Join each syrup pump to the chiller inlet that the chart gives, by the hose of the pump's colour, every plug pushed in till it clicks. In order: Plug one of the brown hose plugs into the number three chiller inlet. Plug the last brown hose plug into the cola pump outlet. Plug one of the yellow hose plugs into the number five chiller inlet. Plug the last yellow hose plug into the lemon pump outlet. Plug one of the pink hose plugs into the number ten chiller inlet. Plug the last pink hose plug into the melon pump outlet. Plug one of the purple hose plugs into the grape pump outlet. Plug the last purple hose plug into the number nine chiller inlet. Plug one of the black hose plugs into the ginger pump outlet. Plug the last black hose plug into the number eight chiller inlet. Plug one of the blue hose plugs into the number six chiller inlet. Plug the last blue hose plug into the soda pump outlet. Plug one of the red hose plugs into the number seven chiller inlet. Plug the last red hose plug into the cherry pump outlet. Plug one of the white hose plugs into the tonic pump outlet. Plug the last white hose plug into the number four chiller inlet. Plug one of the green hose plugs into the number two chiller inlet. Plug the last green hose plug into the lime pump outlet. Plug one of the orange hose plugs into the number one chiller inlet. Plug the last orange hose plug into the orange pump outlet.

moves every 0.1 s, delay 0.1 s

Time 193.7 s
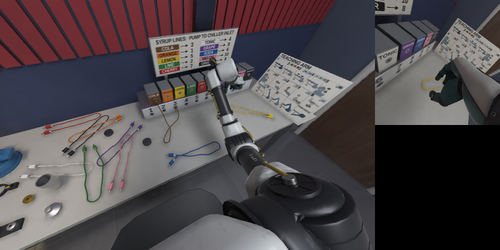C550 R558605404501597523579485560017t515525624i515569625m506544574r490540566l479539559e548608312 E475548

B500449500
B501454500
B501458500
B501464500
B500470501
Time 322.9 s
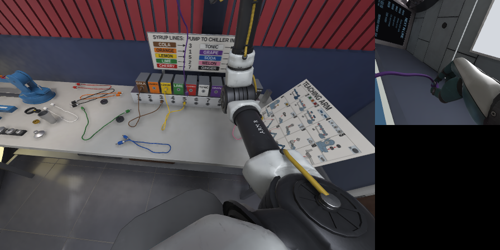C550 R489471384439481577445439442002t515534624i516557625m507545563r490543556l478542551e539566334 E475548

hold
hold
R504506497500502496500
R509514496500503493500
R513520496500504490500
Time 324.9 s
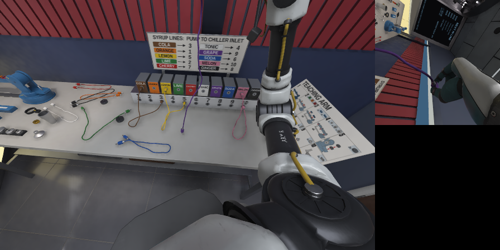C550 R507507381458516589411476462002t515534624i516558625m507545563r490543556l478542551e569574325 E475548

R500512498497501495500
R500511498497501496500
R499509498498500497500
R499507498498500497500
R499508498498500497500
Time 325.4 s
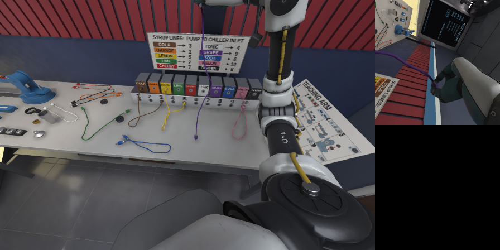C550 R508513381460523589409481464002t515534624i516558625m507545563r490543556l478542551e571575323 E475548

R499510498498500496500
R499512498497500496500
R499513498497500496500
R499518499496500495500
R499525499494500494500
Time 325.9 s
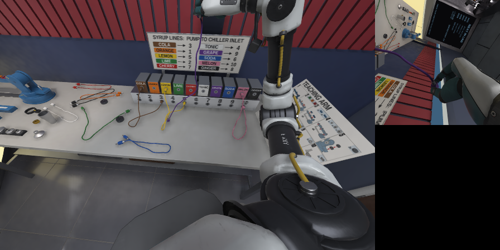C550 R508520381462529587408485464002t515534624i516558625m507545563r490543556l478542551e572577322 E475548

R498536500491500492500
R499544501489500491500
R501550504487501490500
R505550506487502491500
R509549508488503492500
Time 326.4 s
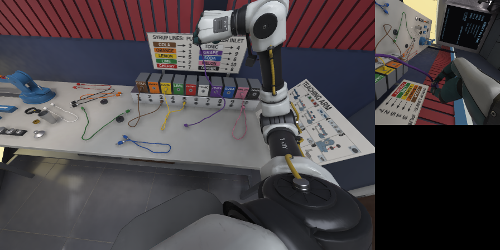C550 R508542382468549581406492467002t515534624i516558625m507545563r490543556l478542551e574582319 E475548

R513548509489504493500
R515547510490505493500
R516547510490505493500
R518546510491506494500
R519546510492507495500
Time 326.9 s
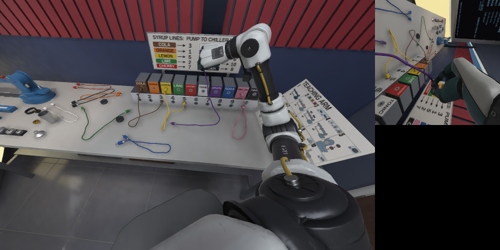C550 R515566387479565573403498474002t515534624i516558625m507545563r490543556l478542551e578588314 E475548

R522545512493507495500
R523544513494507495500
R524543514495508496500
R524542515496509497500
R525542515498509498500
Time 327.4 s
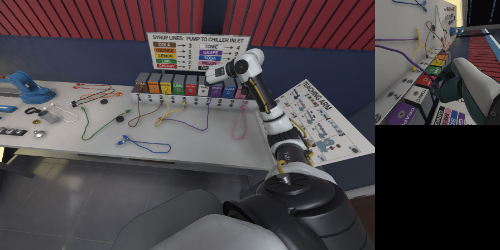C550 R528592394494576565401503488002t515534624i516558625m507545563r490543556l478542551e583593307 E475548

R525543516499510499500
R525543517500510500500
R522540518501510502500
R516531516503508503500
R509520513504506503500
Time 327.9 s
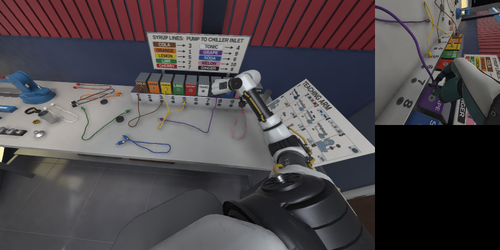C550 R541614403505576564400503504002t515534624i516557625m507545563r490543556l478542551e585598301 E475548

R503509506
hold
hold
hold
hold
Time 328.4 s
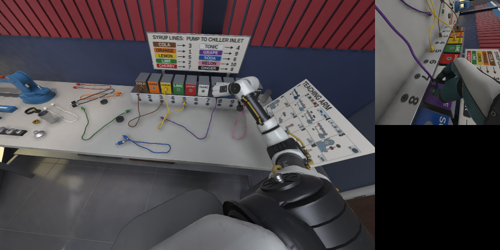C550 R543618406506574566400500508002t515534624i516558625m507545563r490543556l478542551e584600300 E475548

hold
R500498501
hold
hold
R499497499501500500500
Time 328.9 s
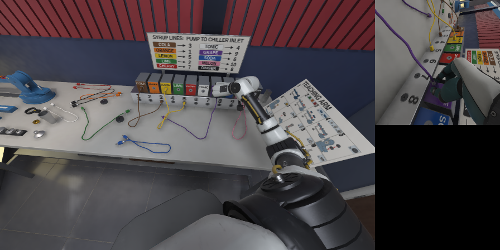C550 R543618406506575566400500508002t515534624i516558625m507545563r490543556l478542551e584600300 E475548

hold
hold
R500498501
R500499504501499500500
R499498507
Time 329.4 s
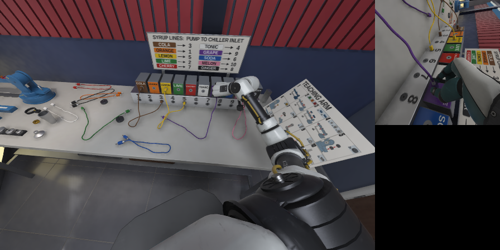C550 R543618407506574567400500508002t515534624i516558625m507545563r490543556l478542551e584600300 E475548

R499498507
R500498506
R500498504
R500498503
R499498503
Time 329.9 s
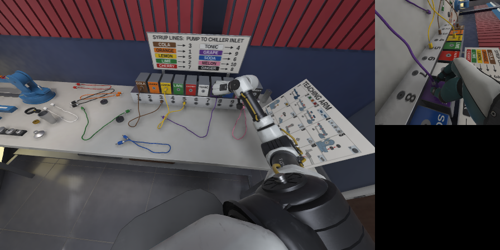C550 R543618410505574568400500507002t515534624i516558625m507545563r490543556l478542551e580601303 E475548

R500498503
R500498503
R500498503501500500500
hold
hold
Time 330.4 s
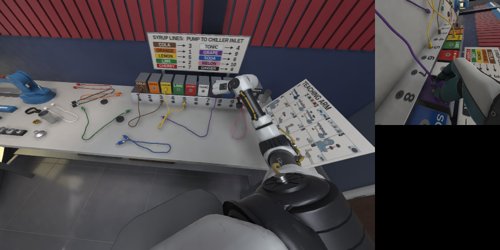C550 R543618412505573568400500507002t517534624i516557625m507545563r490543556l478542551e579601305 E475548

hold
R501499503500498500500t503535482i507465480
R502499504500496500500
R503498506500494500500
R503498506500493500500
R503498506501493500500
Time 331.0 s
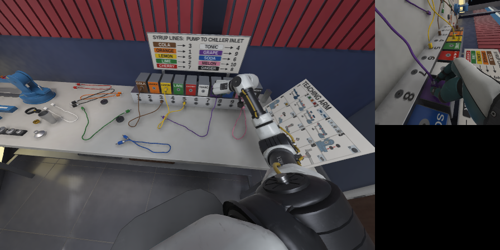C550 R544618413501574568400500502002t517535624i516558626m507545563r490543556l478542551e578600306 E475548

R502499507501494500500
R502499508501495499500
R502499508501496499500
Rt500534483i507464479
hold
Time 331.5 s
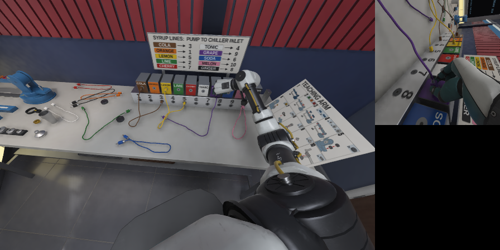C550 R544617414494573568400500491001t519536623i517558626m507545563r490543556l478542551e577598310 E475548

hold
R501499508500499500500
R501499509500498500500t499533484
R501499511501497500500t501534483
R501500509501496500500
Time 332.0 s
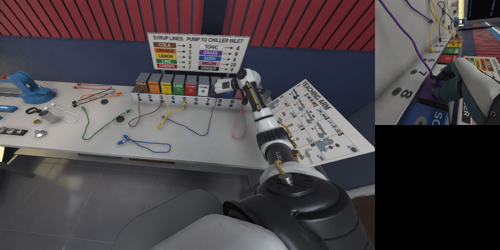C550 R544617415492574567401499489001t519536623i516559626m507545563r490543556l478542551e576597311 E475548

R502500509501496499500
R502500510501496499500
R502500511501497500500
R502500511501498500500
hold
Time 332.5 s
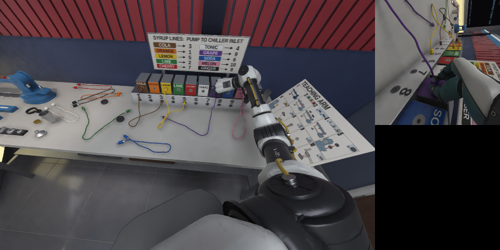C550 R545617417487574566402499481000t522539623i516561626m507545563r490543556l478542551e573595315 E475548

hold
hold
R499500505501509500500t498523490i506469486
R497500502501516500500t499508497i502489497
R495499499501520500500t500499500i500501500
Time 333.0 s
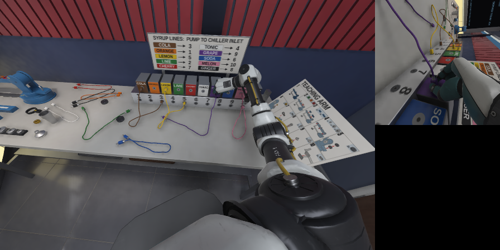C550 R545617417488574566401500483000t523540622i515561626m507545563r490543556l478542551e573595315 E475548

R494499498501519500500t500498500i500503500
R495499497501512500500t500497500i499505500
R496497496
R497491493
R498485489t501501499
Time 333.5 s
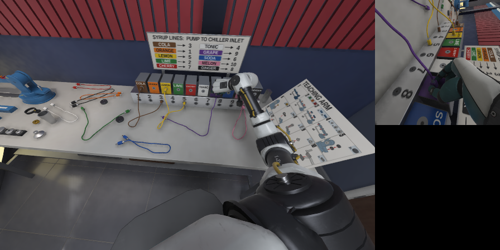C550 R544617415504573568400500506007t522534623i515566626m507545563r490543556l478542551e576600306 E475548

R498478483
R495473479t500502498
R481474474498495497500t498500500i500499499m500500502r500499502l500499501
R463479472496488495500t495497501i500498499m500497504r500497503l501497503
R449486472494484496500t494496502i500498499m499500505r500498506l500499504
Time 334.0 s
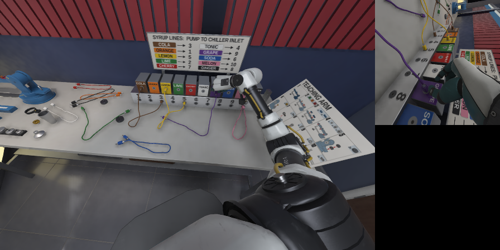C550 R541608407504573568400501505007t522534622i515567626m507545563r490542556l478542551e583597304 E475548

R444493473494484498500i500498500m500498505r500499504l500499503
R442499473493484500500t497498501m500500507l501499506
R444503473492484500500r500500502
R448514473490486500500r500500502
R453526473489488500500t499499500m499501502r500500502l500500501
